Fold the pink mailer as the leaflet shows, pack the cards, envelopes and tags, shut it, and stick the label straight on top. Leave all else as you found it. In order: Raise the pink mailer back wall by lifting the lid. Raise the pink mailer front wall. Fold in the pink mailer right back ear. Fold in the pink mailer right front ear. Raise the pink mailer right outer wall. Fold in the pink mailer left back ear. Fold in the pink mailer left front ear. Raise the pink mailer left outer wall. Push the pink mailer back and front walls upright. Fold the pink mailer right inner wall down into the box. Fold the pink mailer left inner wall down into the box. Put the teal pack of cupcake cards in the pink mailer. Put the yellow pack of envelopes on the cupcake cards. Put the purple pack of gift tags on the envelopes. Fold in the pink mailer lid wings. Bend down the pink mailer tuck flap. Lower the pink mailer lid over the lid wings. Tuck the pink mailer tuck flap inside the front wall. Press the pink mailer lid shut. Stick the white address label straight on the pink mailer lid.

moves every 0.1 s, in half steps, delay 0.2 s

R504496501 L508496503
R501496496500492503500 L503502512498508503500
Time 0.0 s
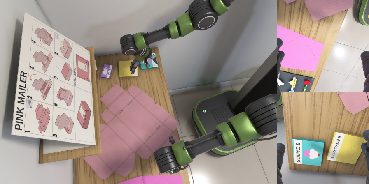C565 R499755411500600500407500463126t500425646i512574647m488574647e563670421 L536745283500600500593500537126t500575645i512426647m488426647e594654304

R498490489497478508500 L497510525494522505500
R493486482496464512500 L492518541490536507500
R491484478495456514500 L491518553488544509500
R489482477497452515500 L494518562486546509500
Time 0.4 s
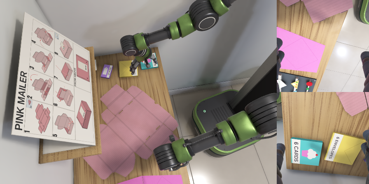C565 R498755410497600499411497455126t500425646i512574647m488574647e565672420 L535747286498600498596502529126t500575645i512426647m488426647e596657307

R488482476497452515500 L498516566486546509500
R488482476497450515500 L504512572484548511500
R488484476495450516500 L509508576486548512500
R489484474495450516500 L515504581486548512500
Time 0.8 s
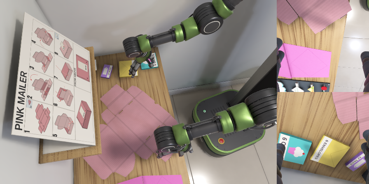C565 R496752406491599495425490435126t500425646i512574647m488574647e570676419 L533750295492599492600508504126t500575645i512426647m488426647e602668317

R489484477494452515500 L520502584486546512500
R488484476494452515500 L523498584486546512500
R488484476495452516500 L525496583486546512500
R488484476497452515500 L527492582488546513500
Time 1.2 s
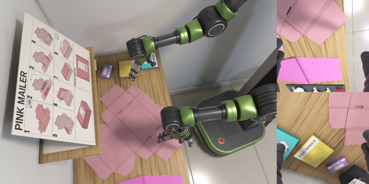C565 R493750403485598489446482418126t500425646i512574647m488574647e575680418 L535750308483598488597514479126t500575645i512426647m488426647e613679326

R488484476497452515500 L527492577488546513500
R486482475497452515500 L530490574488548513500
R488484476495452516500 L530488570488548513500
R486482475495452516500 L531486565488548513500
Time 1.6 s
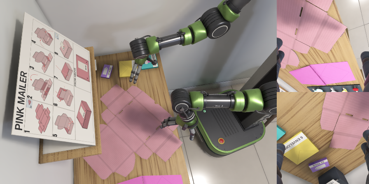C565 R491748399481597482470477407126t500425646i512574647m488574647e579682418 L539749320473595487587518455126t500575645i512426647m488426647e625687333

R488484476495452516500 L531484563488546513500
R488484476494452515500 L531482563486546512500
R486484475494450515500 L529482561486546512500
R485484477494452515500 L531480563487548510500
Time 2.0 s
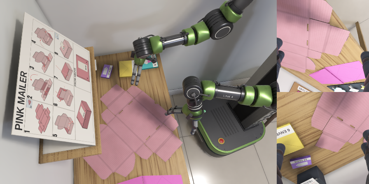C565 R488746395479594475496473404126t500425646i512574647m488574647e582684419 L543747330463592488572520433126t500575645i512426647m488426647e637692336

R485484477495452516500 L532480564487548510500
R485484477495452516500 L534480568489548512500
R486484475495452516500 L536480569489548512500
R486484475495452516500 L539478571489548512500
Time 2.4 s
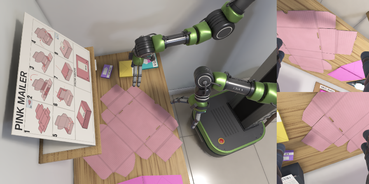C565 R486744391479592466523471407126t500425646i512574647m488574647e584686420 L548744340456589492551518416126t500575645i512426647m488426647e647695337

R485484477495452516500 L541476573489548512500
R485484477495452516500 L544474575489548514500
R485484477495452516500 L546474576489546514500
R485484477495452516500 L539478561492538511500
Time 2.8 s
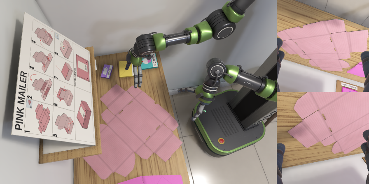C565 R483741387481589459549472417126t500425646i512574647m488574647e585686420 L553741351449586499527515405126t500575645i512426647m488426647e657697336

R485484477494452515500 L526486539
R485484477494452515500 L514492518498512503500
R483484475494452515500
R487486480496460512500
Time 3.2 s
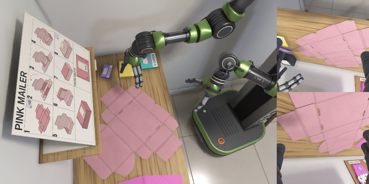C565 R481739383486587452570475433126t500425646i512574647m488574647e584686421 L558738359445584505511513401126t500575645i512426647m488426647e663698335

R492488487498474509500
hold
hold
hold
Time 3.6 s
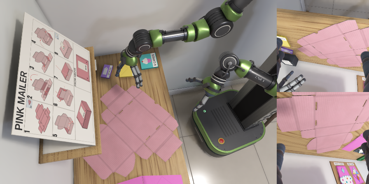C565 R479738381490585449582478447126t500425646i512574647m488574647e583685422 L558738359445584505510513401126t500575645i512426647m488426647e663698334

R503498500
hold
hold
R503498500
R506498499 L504498498
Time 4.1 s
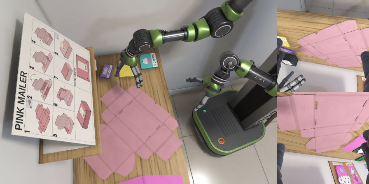C565 R479738381490585449582478447126t500425646i512574647m488574647e583685422 L558738359445584505510513401126t500575645i512426647m488426647e663698334

hold
hold
hold
hold
B500501500
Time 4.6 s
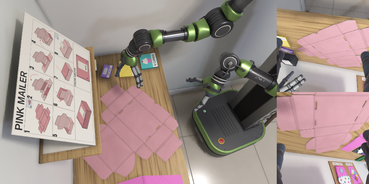C565 R479738381490585449582478447126t500425646i512574647m488574647e583685422 L558738359445584505510513401126t500575645i512426647m488426647e663698334

B503505496
B507513491
B513523484
R502498491500500500500 B518533479
L502500491 B523541473
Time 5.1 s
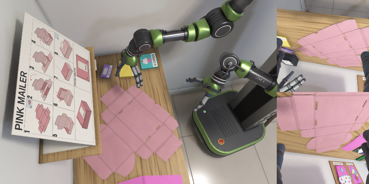C565 R479737381489585449581478446126t500425646i512574647m488574647e583685418 L557738358445584505509512401126t500575645i512426647m488426647e661698329

B527547468
B531552464
B533557461
B534560459
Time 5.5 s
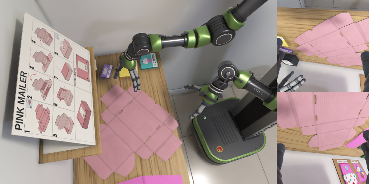C565 R475737375485585450577478439126t500425646i512574647m488574647e582685404 L552738346446584510500513401126t500575645i512426647m488426647e652698308

B535561458
B536560459
B535559460
B533556462
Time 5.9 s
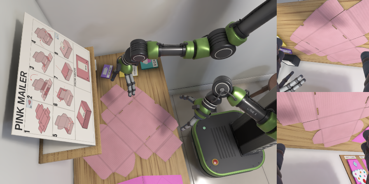C565 R470737370479585452569478431126t500425646i512574647m488574647e580685386 L543738332448584517489512401126t500575645i512426647m488426647e638698282

B530552464
B526546468
B522540473
B518532478
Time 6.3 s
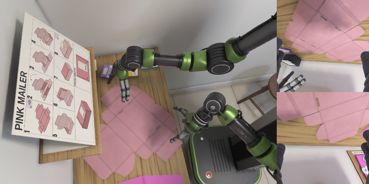C565 R464737365474585455561478424126t500425646i512574647m488574647e576685370 L532738320450584523478513403126t500575645i512426647m488426647e622698261

B513523484
B507514490
hold
hold
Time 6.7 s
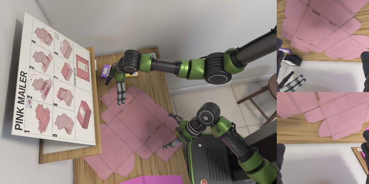C565 R461737363471585456556478420126t500425646i512574647m488574647e574686362 L527738313451584526472513405126t500575645i512426647m488426647e615698251

hold
hold
hold
hold
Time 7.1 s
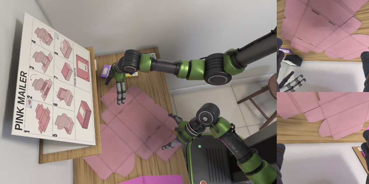C565 R462737364471585456556478420126t500425646i512574647m488574647e574686362 L527738314451584525472512405126t500575645i512426647m488426647e615698251

hold
hold
hold
hold
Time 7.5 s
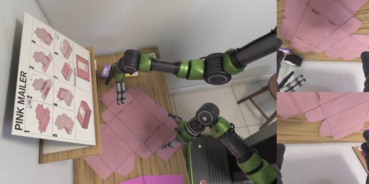C565 R461737364471585456556478420126t500425646i512574647m488574647e574685362 L526738314451584525472513405126t500575645i512426647m488426647e614698251

hold
hold
hold
R494500491502486507500 L500500497499504502500
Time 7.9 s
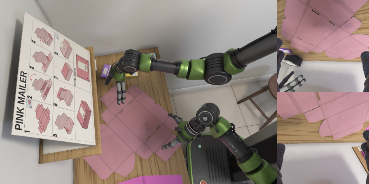C565 R462737364471585456556478420126t500425646i512574647m488574647e574685362 L527738314451584525472512405126t500575645i512426647m488426647e614698251

R486500485504472515500 L500498497500506503500
R478502479505460521500 L500498497499506504500
R477502478505456521500
R483500483504466515500 L501500498499502502500
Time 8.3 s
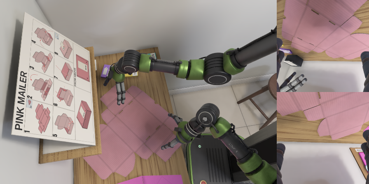C565 R460738362471584454565482426126t500425646i512574647m488574647e573685362 L526738314451583526470512405126t500575645i512426647m488426647e615698250

R491500488503480510500
R496498495
R501498498500498503500
L503498500
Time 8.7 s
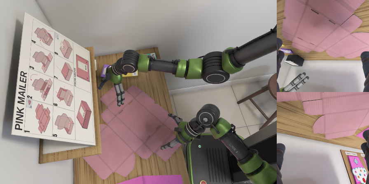C565 R457738360473583452576488437126t500425646i512574647m488574647e572684363 L526738314451583526469511406126t500575645i512426647m488426647e615698250

hold
hold
hold
R501502498 L501502498
R502512497e497512500 L501514498e499514502
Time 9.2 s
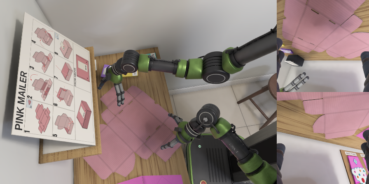C565 R457738360472583452576488437126t500425646i512574647m488574647e572684363 L526738314451583526469511406126t500575645i512426647m488426647e615698250

R502528497e497530500 L501530498e499532502
R502546497e497546500 L501548498e499548502
R501564498e497554500 L501564498e500556500
R501568498e497556500 L501568498e500558500
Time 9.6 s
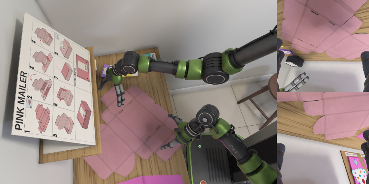C565 R457742360472583452576488437126t500425646i512574647m488574647e572688363 L526742314451583526469511406126t500575645i512426647m488426647e615701250

R503564500e497556500 L503564500e500558500
R503556500e497556500 L503558500e500558500
R503556500e497556500 L503556500e500558500
R503556500e497556500 L504558498e500558500
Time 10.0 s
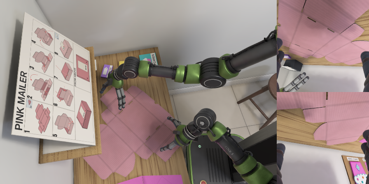C565 R457752360473583452576488437126t500425646i512574647m488574647e572697363 L526752314451583526469511406126t500575645i512426647m488426647e615710250

R501556498e497556500 L501556498e499558502
R501556498e497556500 L501556498e499558502
R501550498e497558500 L501550498e499558502
R501538498e498554499 L501540498e499554502
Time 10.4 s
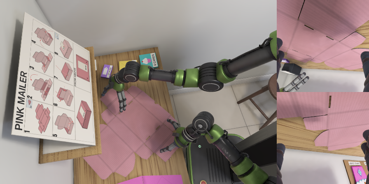C565 R457761360472583452576488437126t500425646i512574647m488574647e572705363 L526761314451583526469511406126t500575645i512426647m488426647e615719250

hold
hold
hold
hold
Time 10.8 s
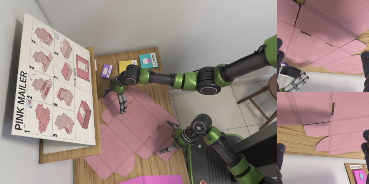C565 R457766360472583452576488437126t500425646i512574647m488574647e572712363 L526766314451583526469511406126t500575645i512426647m488426647e615726250

R494520488 L494520488
R485538477 L485538477
R478554466 L477556468501500498500
R475558464 L475560467
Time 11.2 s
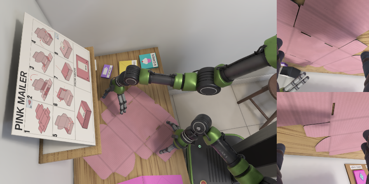C565 R456768359473583452576488437126t500425646i512574647m488574647e571712363 L525768313451583526469511406126t500575645i512426647m488426647e615726250

R478554469 L480556470
R485546477 L487546478
R493536485500498500500 L492536487
R498528493 L498528493
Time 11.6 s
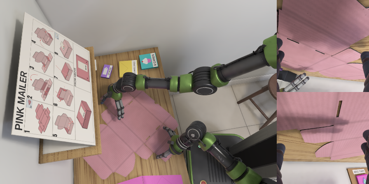C565 R452777354473583452577488437126t500425646i512574647m488574647e565708361 L521777308452583527469512406126t500575645i512426647m488426647e615726249

R501524498 L500524497
R501522498 L501522498
L501516498
hold
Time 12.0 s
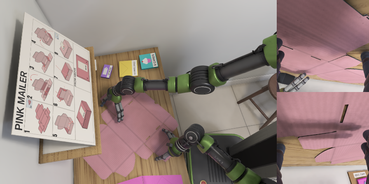C565 R452781353473583451577488437126t500425646i512574647m488574647e563706361 L521781308451583527469512406126t500575645i512426647m488426647e615726249

R504506498
hold
hold
hold
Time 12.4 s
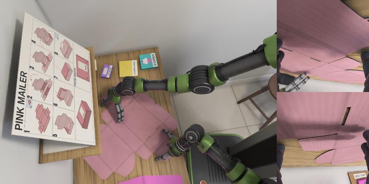C565 R452782353472583452577489437126t500425645i512574647m488574647e562706361 L521782308451583526469511406126t500575645i512426647m488426647e615726249

R508504503 L510504507
R511502508 L515502513
R516502512 L517500515
R521500515 L513500510t500498501
R527500520500502497500 L509500502t500497501
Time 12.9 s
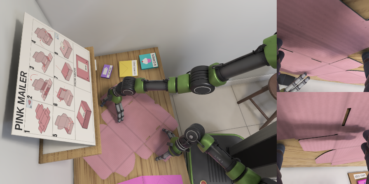C565 R452782354472583452577490438126t500424645i512574647m488574647e564707362 L522782309451583526469511406126t500577645i512426647m488426647e615726249

R535500526500504497500 L504500495
R542500531 L500500490503502500500t500496502
R545500533498504499500t500501501 L500500487
R547500534498504499500 L498502486501504498500
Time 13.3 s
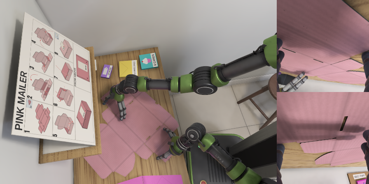C565 R456782358472583452577489437126t500424645i512574647m488574647e569710362 L523782309451583526469511406126t500576645i512426647m488426647e616726249

R548500533498504499500t500502501 L497502488501504498500
R548500533498504499500 L497502488501504498500
R549502531500504497500t500502500 L496504489501504498500
R549502531500504497500 L496504489503504500500
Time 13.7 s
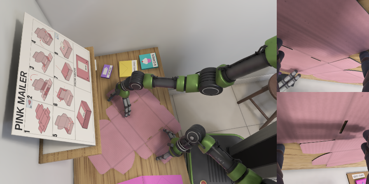C565 R463782363471583452575489435126t500425646i512574647m488574647e576715363 L522781307452583527467511406126t500573647i512426647m488426647e616726248

R550502530 L496504489503504500500t500501499
R552502531498504499500 L496504489503504500500
R553502529498504499500 L494504491501504498500t500502499
R553502529 L495502494501504498500
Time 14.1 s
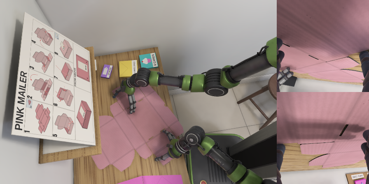C565 R470782368470583453574489434126t500425645i512574647m488574647e583718364 L521781306452583528465511407126t500573646i512426647m488426647e617726248

R553500529500504497500 L495502494501504498500
R554500528500504497500 L494502495503504500500
R555500526500504497500 L494502495503504500500
R555502526498504499500 L495502496
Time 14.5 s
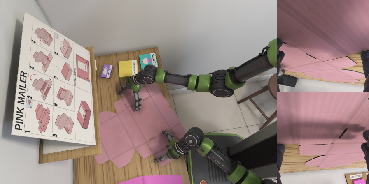C565 R478782372469583453573489433126t500425645i512574647m488574647e591721364 L520782305453583529463511408126t500575645i512426647m488426647e617726248

R557502524498504499500t500500501 L494502498501504498500
R555502526498504499500
R557500524500504497500 L494502501501504498500
R557500524500504497500 L494502501502504501500
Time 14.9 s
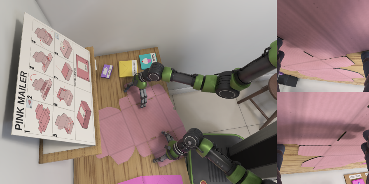C565 R486782376468583454572489431126t500424645i512574647m488574647e598723363 L519782305453583530462511408126t500576645i512426647m488426647e616726248

R558500523500504497500t500502501 L493502502502506501500
R559502521498504499500 L493502502
R559502521498504499500t500502500 L495502504501504498500
R560502520498504499500t500502500 L494500505501504498500t500498501
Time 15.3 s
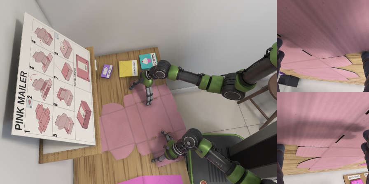C565 R494782380468583455570489430126t500424646i512574647m488574647e605725362 L518782305453583531460511409126t500576645i512426647m488426647e616726248

R557498520500504497500 L494498505
R542482514 L494482505503504500500
R522462507 L493462502t500497501
R506444502500502500500 L493444500t500499500
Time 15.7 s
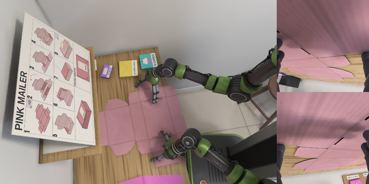C565 R503781383467583455569489429126t500425646i512574647m488574647e612726360 L517781306454583531458511410126t500576645i512426647m488426647e615726249

R498440499t500499500 L494440498
R498454499 L497454498
L498472499t500501500
R500486497
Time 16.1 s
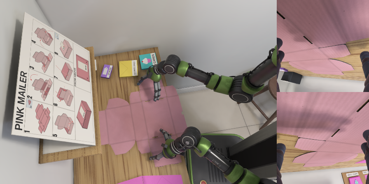C565 R503773383467583455568489428126t500425646i512574647m488574647e612726359 L515773306455583532458512410126t500574646i512426647m488426647e615726249

hold
hold
hold
B499500500
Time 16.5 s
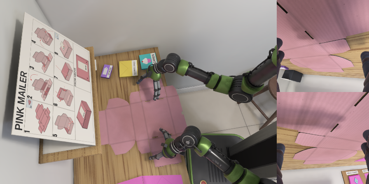C565 R503772383467583455568489428126t500425646i512574647m488574647e612726359 L515772306455583532458512410126t500575646i512426647m488426647e614726249

B490499500
B475496500
B461493500
B454492500
B457493500
